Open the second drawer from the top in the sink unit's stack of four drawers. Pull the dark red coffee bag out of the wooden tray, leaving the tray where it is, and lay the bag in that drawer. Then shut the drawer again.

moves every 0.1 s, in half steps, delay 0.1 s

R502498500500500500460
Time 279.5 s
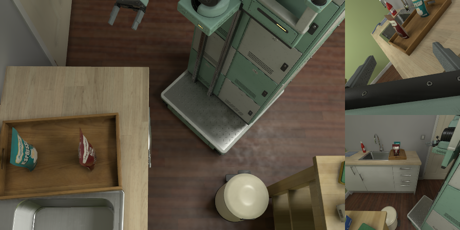C570 R462788441463523410420542544110e489690509

R508504494502496502460
R514514486506488506460
R525528479510480510500
R531538473512474514460
R537544467514468516460
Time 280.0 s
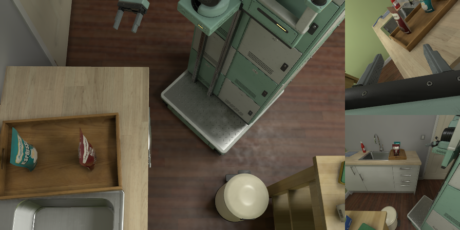C570 R465792438471526408414536537068e486692509

R537544467514466518466
R539546469516466518500
R539546469516466516500
R539546471516466516500
R537546473516466516500
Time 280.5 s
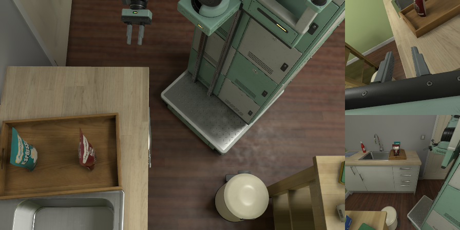C570 R475804430494535406402518513034e477700505

R537546475516466518500
R537544473516466516500
R537544475514466516500
R537544477514466516500
R537544479516466516500
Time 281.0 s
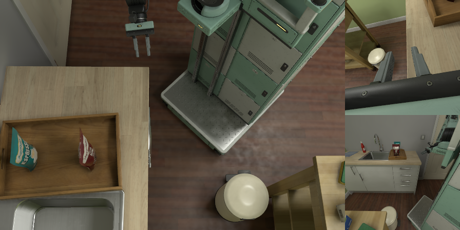C570 R484816424516547413401503484034e469705496

R535542481516466516500
R535542481516466516500
R534542483516466516500
R532540483516466516500
R532540485516466516500
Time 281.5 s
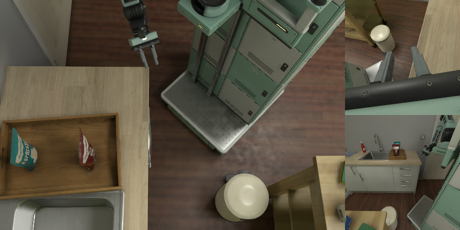C570 R492827419532561428411493455034e463709483

R532540487516466516500
R530540489516466516500
R528540489516466516500
R528538489516466514500
R528536491516466514500
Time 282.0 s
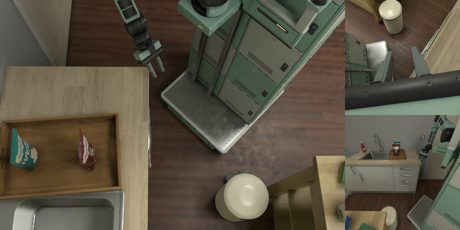C570 R499838416541575448430489429034e459713469

R528536493516466516500
R526536495516466516500
R524536495516466516500
R522534495516466516500
R520532495516466516500
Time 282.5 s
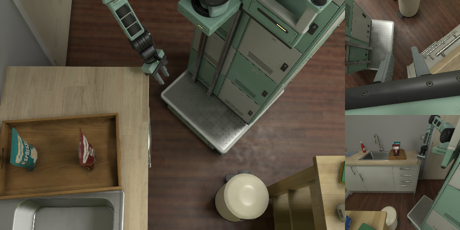C570 R505848414542586472456492410034e457717453

R520532495516466516500
R518532496516466516500
R514524498510474512500
hold
R502500500502498502500
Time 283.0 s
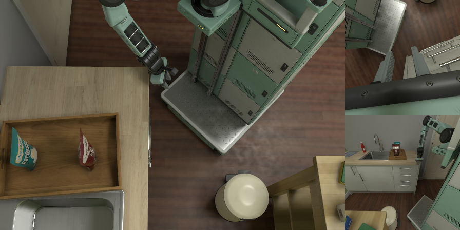C570 R509856413536593492482499402034e460722435

hold
R502498500
hold
hold
R504498502
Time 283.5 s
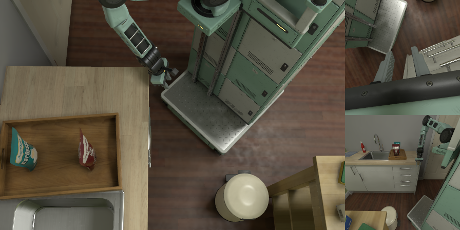C570 R509855413536593493482500402034e460722434

R506498502
hold
R502498500
hold
hold
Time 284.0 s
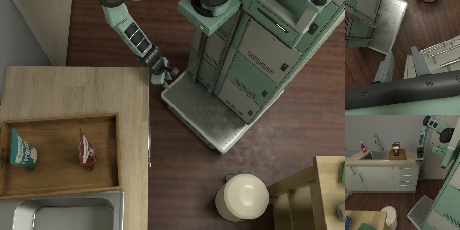C570 R510855413536593493482500402034e460722435

R506512498504486508500e503512478
R512524496510472514500e513520444
R514530494514464516500e524524423
R512528494514464518500e532522417
R508528494512466518500e536524419
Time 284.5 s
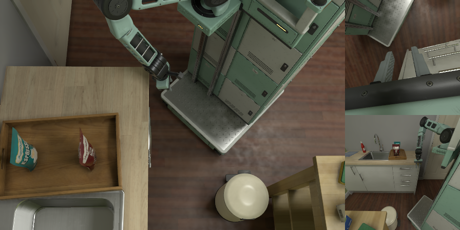C570 R511860413527596505501505400034e462726426

R508528494510466518500
R506528492509466520500
R504526490509466520500
R500526488507464520500
R500526488507464520500
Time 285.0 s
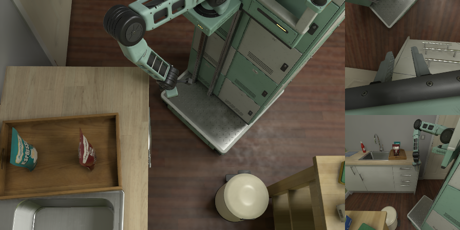C570 R512868411507598519529516406034e472732406

R500526484505464520500
R498526482505466520500
R496526482503466520500
R497526480503464520500
R495526478502464518500
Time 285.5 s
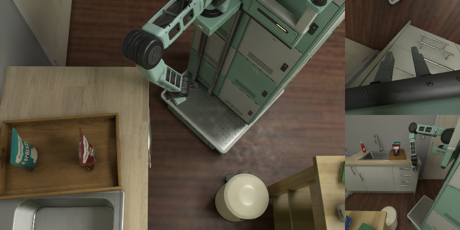C570 R512875406483596522553528420034e486740390

R495526476501464520500e551536459
R493524476501464520500
R495526474501464520500
R493526474500464518500
R491524474500464518500
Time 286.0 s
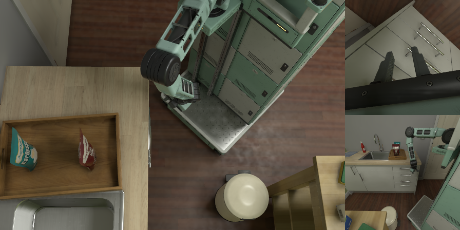C570 R510882400461591514570539440034e500749380

R491524472500464518500
R491526468497464520500
R491526468497464520500
R491524468498464518500
R489526466498462518500
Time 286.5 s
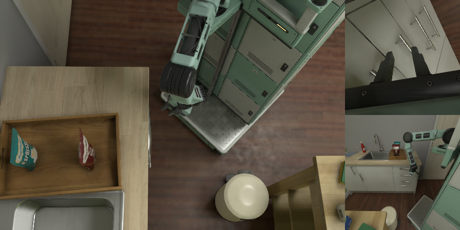C570 R507889392445583498578551464034e515759374

R487526466498462518500e544546493
R489528466498462518500e538548497
R487528464498464516500
R485528462498464516500
R483528464498466516500
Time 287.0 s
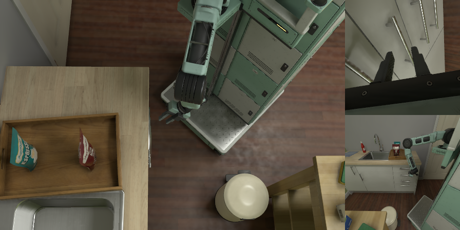C570 R503896382437574477578562489034e526771372

R483528470498474512500
R485526476498482508500
R490514486498490504500
hold
hold
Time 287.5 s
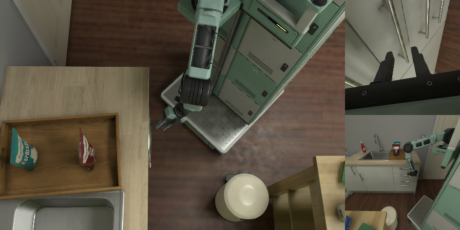C570 R500902376437569464573568501034e531780373

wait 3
R498500500
hold
R500498502
R502498502
hold
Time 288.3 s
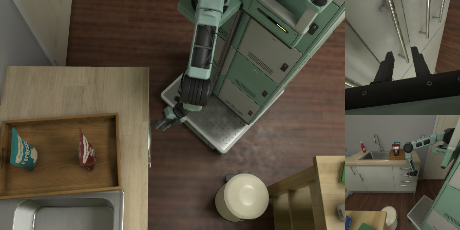C570 R499902376437569464573568501034e531780373

hold
R488510500
R474524499
R462538497
R460542493
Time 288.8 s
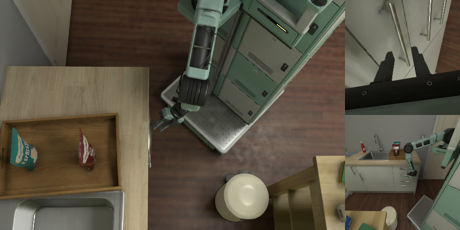C570 R496906376437569464573568501034e530782374

R460540489
R462538487
R470530487
R476524491
R488512494
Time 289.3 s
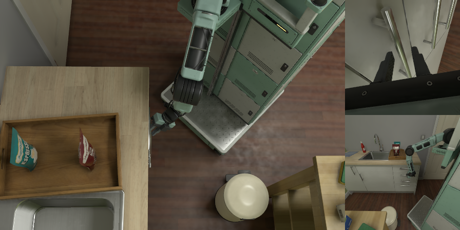C570 R486916373437569464573568501034e525791379

hold
hold
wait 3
R502496500
Re496498496
Re496500492
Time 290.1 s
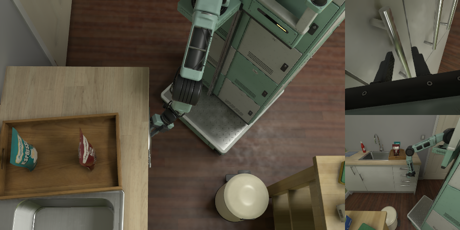C570 R485916372437569464573568501034e524792380

R500498502500502500500e496502488
R500496500e498500486
Re496502486
Re496502486
Re496504488
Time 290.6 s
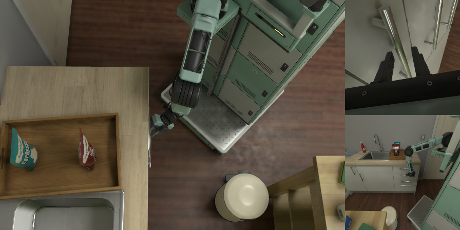C570 R485917372437569465573568500034e524792377

Re498502488
Re498504488
R502500500e498504490
Re498504492
Re500504494
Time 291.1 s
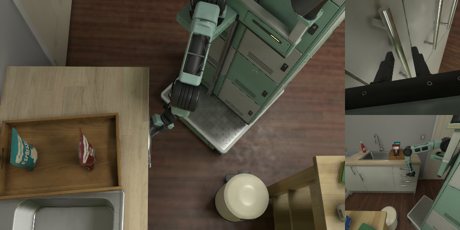C570 R485917372437569465573568500034e523793374

R500500502
Re500502498
hold
hold
hold
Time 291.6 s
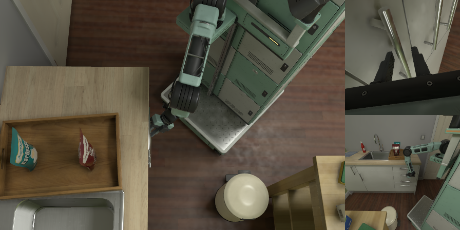C570 R485917372436569465573568500034e523793373

hold
R500500500500500500466
R502502500500498502500
R514502500
R532500501
R558502500500500498500
R586502500
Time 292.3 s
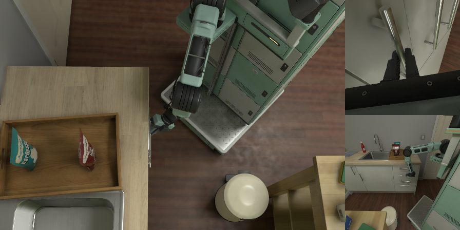C570 R486917372435567464572569501011e524794373

R608504501
R614504501
R616504499
R620504499
R620504499e562508500
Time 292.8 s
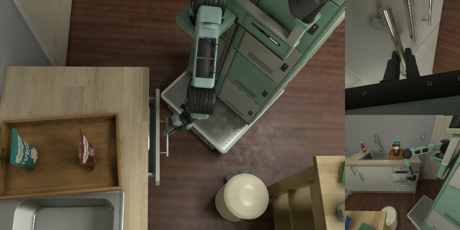C570 R510917372435567465572569501011e540795370

R620504499
R618504499
R618504499
R618504499
R616504499
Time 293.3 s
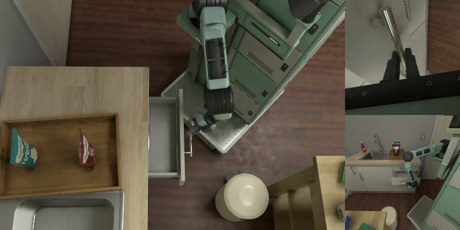C570 R539916373435567465572570501011e557797371

R606504499
R588504498
R566504498
R548504497
R528504497
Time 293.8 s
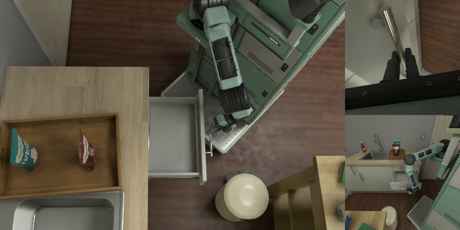C570 R562916373435568465572570501011e570799374

hold
hold
hold
R502504498498500496530
hold
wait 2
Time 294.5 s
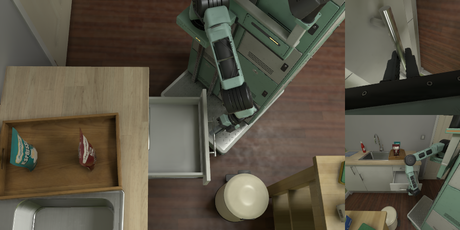C570 R565917373436568465573569501023e572800375

R500500500
hold
R508490500500496500500
R520472503500490500500
R526456497500480500500
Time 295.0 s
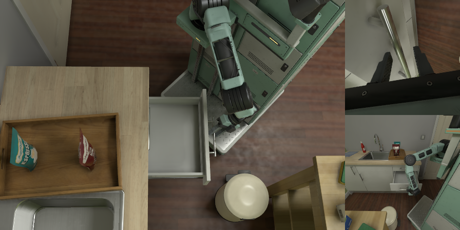C570 R566916373437569464573568502041e572799375

R522450487500470502500
R515450476500464502500
R509452470500462502500
R503452468500460502500e498448492
R501454468500460502500
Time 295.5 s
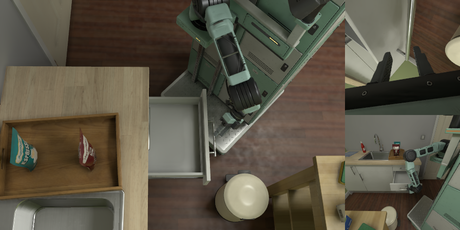C570 R570904368449568447569569522041e576787374

R495454466500460504500
R495454466502460504500
R491454466502460506500
R489452466500462506500
R487450466500462506500
